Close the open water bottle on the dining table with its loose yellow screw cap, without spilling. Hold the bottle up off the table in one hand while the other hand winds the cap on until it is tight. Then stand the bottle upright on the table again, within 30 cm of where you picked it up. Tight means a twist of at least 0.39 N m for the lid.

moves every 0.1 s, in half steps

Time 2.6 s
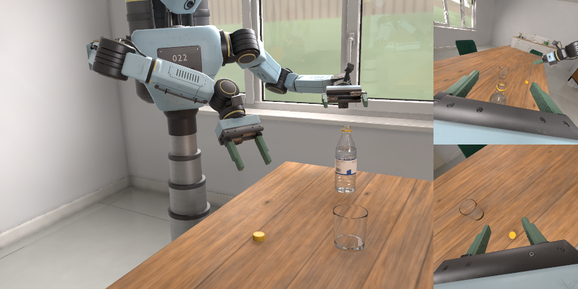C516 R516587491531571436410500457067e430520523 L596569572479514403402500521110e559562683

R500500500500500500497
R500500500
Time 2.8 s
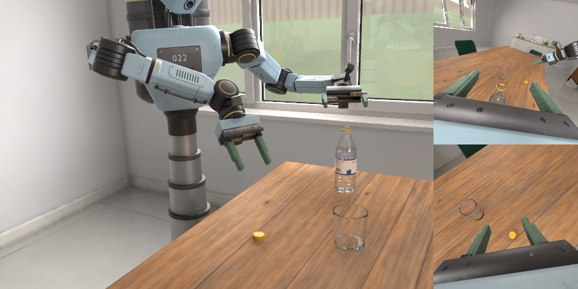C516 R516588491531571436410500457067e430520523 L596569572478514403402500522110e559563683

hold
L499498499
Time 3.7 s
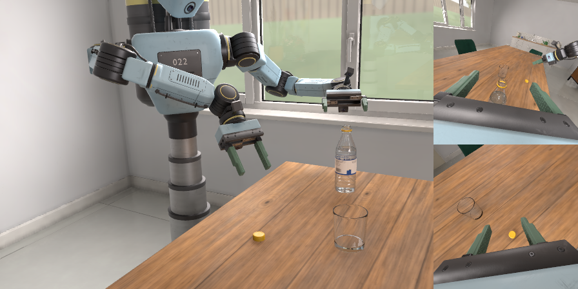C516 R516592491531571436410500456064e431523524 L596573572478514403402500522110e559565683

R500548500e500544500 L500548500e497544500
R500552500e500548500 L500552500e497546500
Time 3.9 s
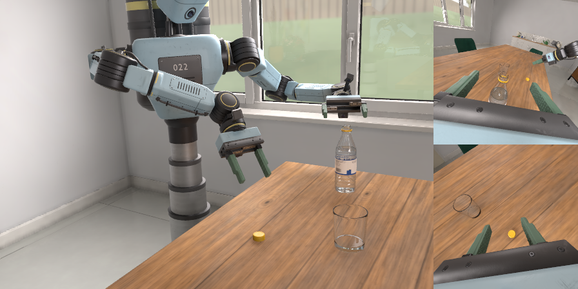C516 R516597491531571436410500457064e431528524 L596579572478514403402500522110e559570683

R500546500e500544500 L500546500e499544499
R500540500e500540500 L500542500e500542500
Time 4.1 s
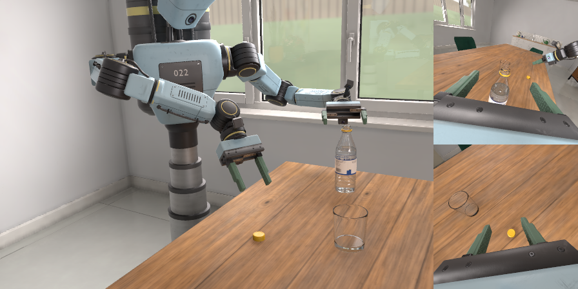C516 R516602491531571436410500457064e431533524 L596583572478514403402500522110e559575682

R500540500e499540499 L500540500e500540500
R500538500e499540499 L500538500e501538501
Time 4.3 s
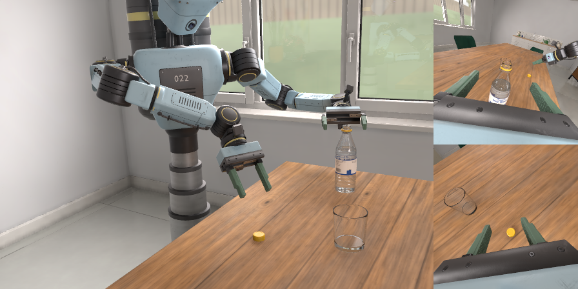C516 R516607491531571436410500456064e431537524 L596588572478514403402500522110e558579682

R500540500e499540499 L500540500e500540500
R499542501e500540500 L500542500e500542500
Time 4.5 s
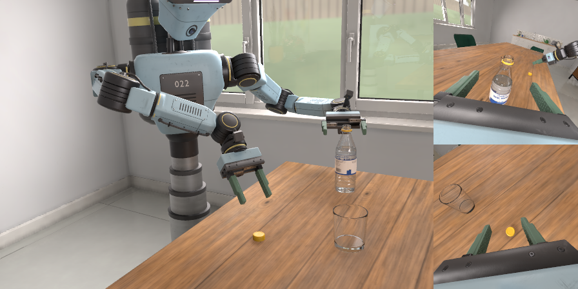C516 R516611491530571436410500457064e431542524 L596592572478514403402500522110e559584683

R500540500e500540500 L500538500e500540500
R500538500e500538500 L500538500e500538500
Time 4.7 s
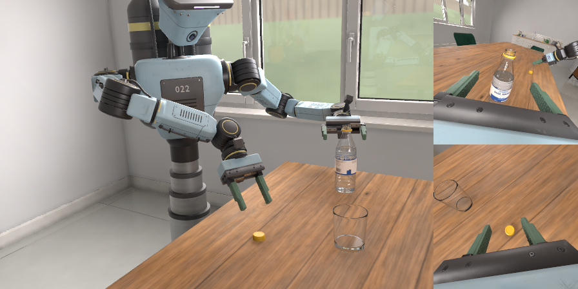C516 R516615491531571436410500457064e431546524 L596596572478514403402500522110e558588683

R500538500e500538500 L500538500e500538500
R500536500e500536500 L500538500e500538500
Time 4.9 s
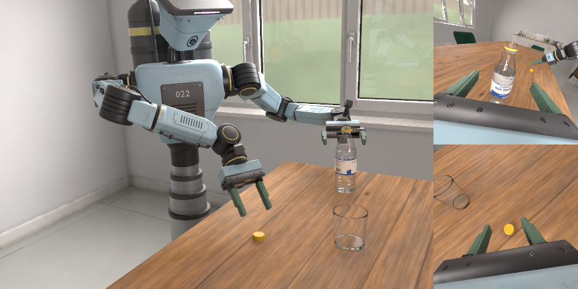C516 R516619491531571436410500457064e431550524 L596601572478514403402500522110e558592682

R500534500e499536499 L500534500e501536501
R500524500e497530500 L500524500e503532503
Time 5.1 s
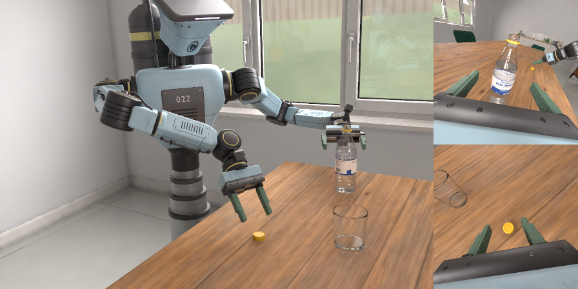C516 R516622491531571436410500456064e431554524 L596603572478514403402500522110e559596683

R500512500 L500512500e503518503
Le501504501
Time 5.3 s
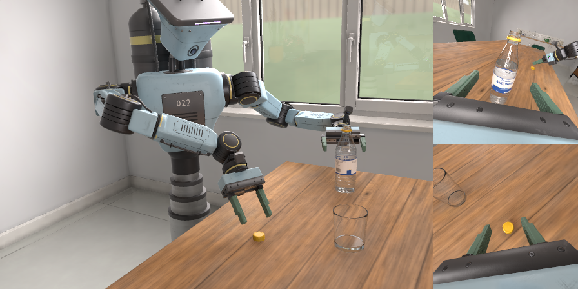C516 R516624491530571436410500456064e430556523 L596605572478514403402500522110e559599683

hold
hold
hold
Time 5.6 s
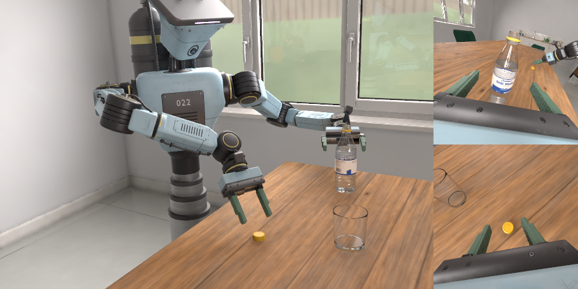C516 R516624491530571436410500457064e430556524 L596605572478514403402500522110e559598683

R501512499501500499497 L496506480500500500494e514492495
R502524496500500500494 L493512458e530486489
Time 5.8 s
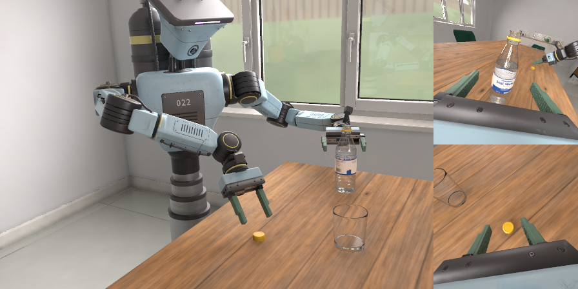C516 R516624491531571436410500457064e430557523 L596605572478514403402500522110e560598682

R502530493500500500494 L489516445e535492480
R502530493500500500494 L488518441500500500494
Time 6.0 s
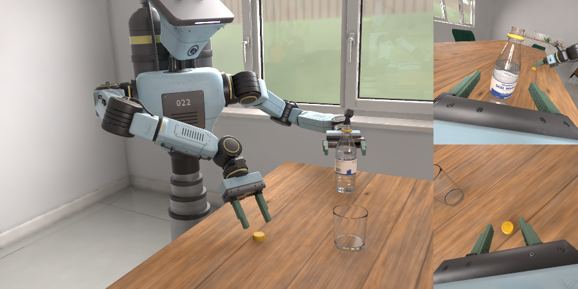C516 R517627490531571436410500457055e431559524 L595607566478514403402500522104e564597680

R502528493500500500493 L489512445
R503526495 L492506451500498500494
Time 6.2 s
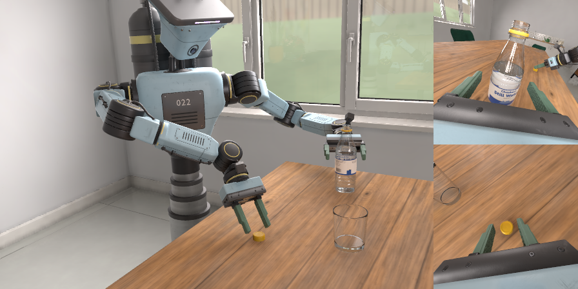C516 R517631489531571436410500457048e432561524 L593608559478514403402500522098e567598677

R503522495500500500495 L493502458
R502518496 L491502465500500500494
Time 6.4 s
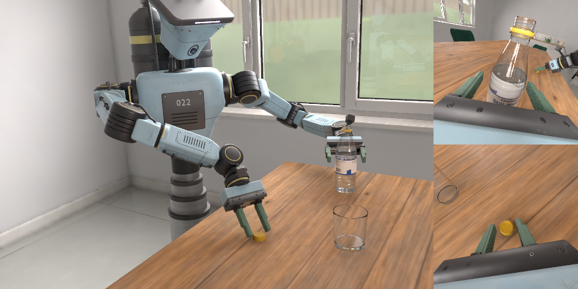C516 R517633489531571436410500457043e432563524 L592609554479513403402500521092e570598675

R502510496 L496500480
L499500496501500501494
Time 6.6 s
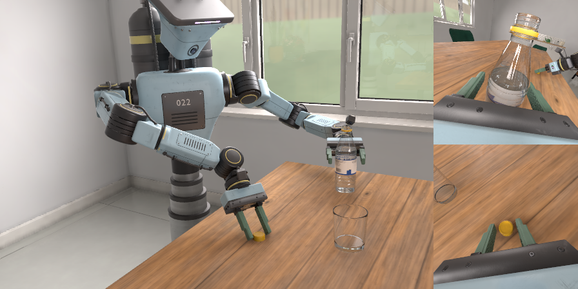C516 R517634488531571436410500457043e433563525 L591609552478513403402500522086e572598673

hold
R499500501500500500494 L500500500500500500494
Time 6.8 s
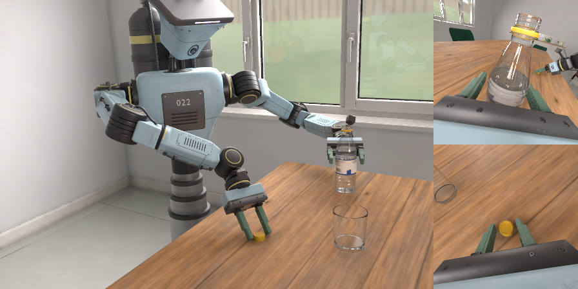C516 R517634488531571436410500457043e433563525 L591609552479514403402499522080e572597673

R500500500
R500500500500500500494 L500500500500500500494
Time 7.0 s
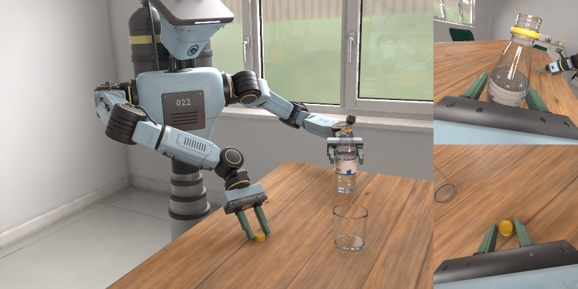C516 R517634488531571436410500457037e433563525 L591609551479514403402500522074e572598673

hold
R500500500500500500494 L500500500500500500494
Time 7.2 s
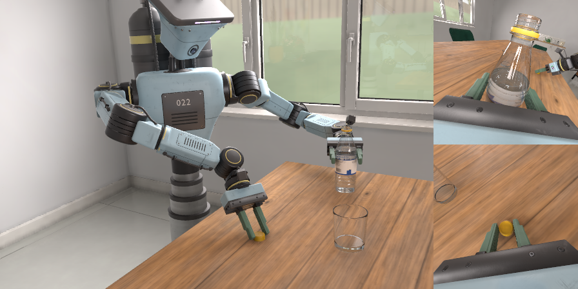C516 R517634488531571436410500457031e433563525 L591609552479514403402500522068e572597673

hold
R500500500500500500494 L500502500501500499494
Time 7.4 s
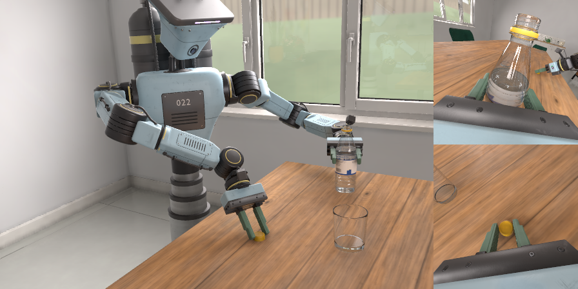C516 R517634488531571436410500457031e433563525 L591609552478514403402500522062e572597673

R500500500
L501502501500500500500
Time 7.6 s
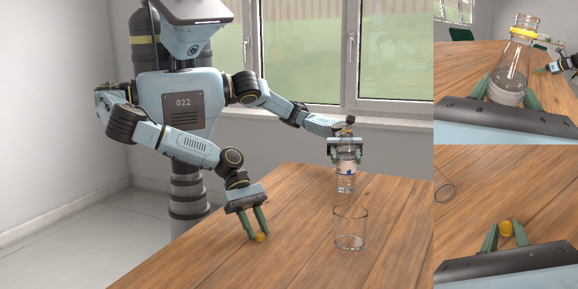C516 R517634488531571436410500457031e433563525 L591609551478514403402500522059e572597673

L501500501500500500494
hold
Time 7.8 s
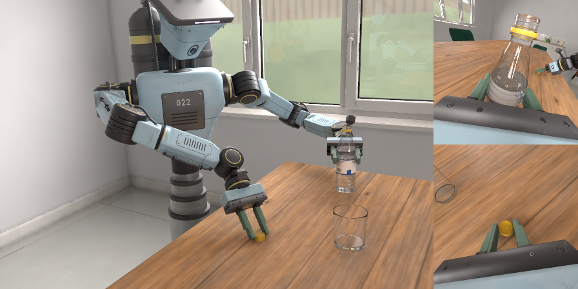C516 R517634488531571436410500457031e433563525 L591609552478514403402500522058e572597673

L500502500500500500494
hold
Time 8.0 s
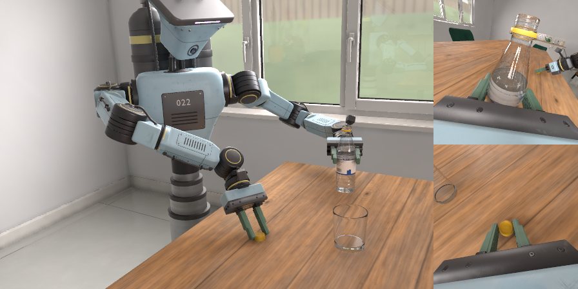C516 R517634488531571436410500457031e433563525 L591609552478514403402500522057e572597673

R500498500 L500498500500500500504
R500482503 L501476501
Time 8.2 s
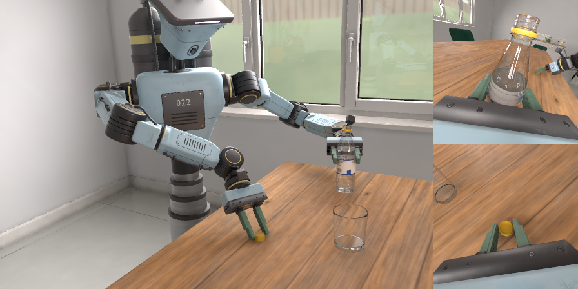C516 R517634488531571436410500457031e433563524 L591609552479514403402500522057e572597673

R501462507 L501450499
R499442511 L493432493
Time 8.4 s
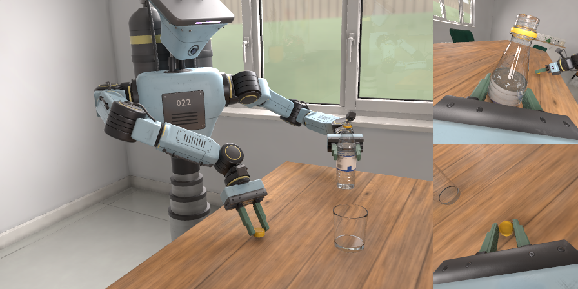C516 R517630489531571436410500456031e432561524 L592604552479514403402500522056e573594674

R498428513501498501500 L484432482
R501420513501494501500 L467444463500502500500
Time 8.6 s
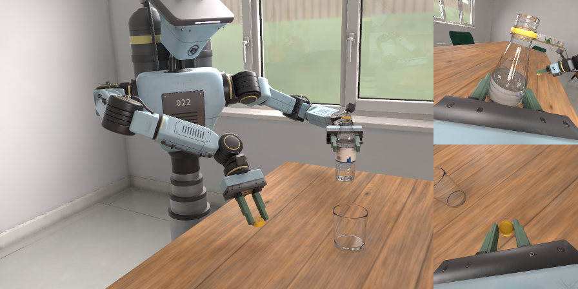C516 R517623490531571437410500456031e431556524 L590597550478514403402500522056e576590674

R502418514504492502500 L450462443500504500500
R501420513505492503500 L440474433
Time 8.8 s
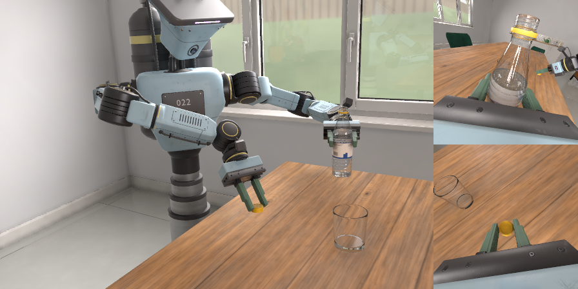C516 R517614492532572439412500453031e429550523 L585592544477514404403500523056e581585670

R502420514505490503500 L438482432499502499500
R502420514505488503500 L433484431500504500500
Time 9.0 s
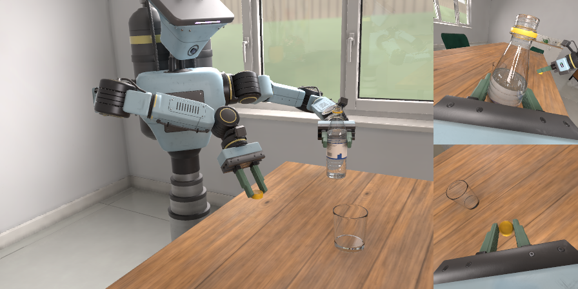C516 R518605493534574441413500450031e427544524 L578590536476513404403500524056e588579664

R502420511507486505500 L433486434501506499500
R503418513505486506500 L426490437501508499500
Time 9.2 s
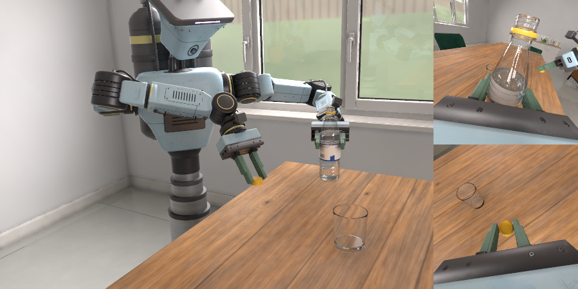C516 R518599494535575444415500447031e425539524 L572589531475514404403500526056e594571656

R502420514505486506500 L423494446500508500500
R502418514507486505500 L414498454500512500500
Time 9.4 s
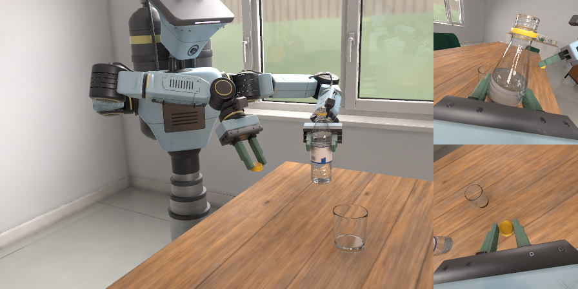C516 R518588496536577448419499441031e424535525 L562588523471514405404500529056e599564646

R501420513507486505500 L409504460500514500500
R502420517507486505500 L407506470500516500500
